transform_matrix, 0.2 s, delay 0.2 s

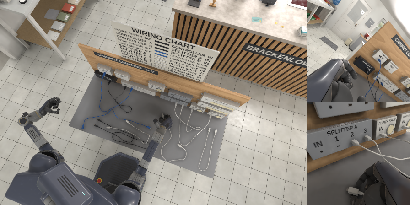R 599 -235 15, 48 42 -77, 66 -75 0, 13, tips 15 27 124, 15 67 125, 6 43 74, -10 40 66, -22 39 59. L 400 443 180, 33 -93 -14, -94 -34 0, 25, tips 16 -19 107, 17 -74 108, 6 -44 74, -10 -40 66, -21 -39 60. Base. Camera 250 -273 1402, 30 10 -95, 33 -94 0
right matrix: 0.576 0.660 0.482 0.599 0.508 -0.751 0.423 -0.235 0.641 0.001 -0.768 0.015; gripper: 0.013; thumb: 0.015 0.027 0.124; index: 0.015 0.067 0.125; middle: 0.006 0.043 0.074; ring: -0.010 0.040 0.066; little: -0.022 0.039 0.059
left matrix: 0.046 -0.942 0.333 0.400 -0.132 -0.337 -0.932 0.443 0.990 -0.001 -0.140 0.180; gripper: 0.025; thumb: 0.016 -0.019 0.107; index: 0.017 -0.074 0.108; middle: 0.006 -0.044 0.074; ring: -0.010 -0.040 0.066; little: -0.021 -0.039 0.060
base: 0.000 0.000 0.000

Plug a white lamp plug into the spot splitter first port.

right matrix: 0.576 0.660 0.482 0.599 0.507 -0.751 0.422 -0.234 0.641 0.001 -0.768 0.012; gripper: 0.000; thumb: 0.017 0.049 0.118; index: 0.019 0.045 0.118; middle: 0.006 0.043 0.070; ring: -0.010 0.040 0.062; little: -0.021 0.039 0.056
left matrix: 0.046 -0.942 0.333 0.400 -0.133 -0.337 -0.932 0.443 0.990 -0.001 -0.141 0.180; little: -0.021 -0.039 0.059
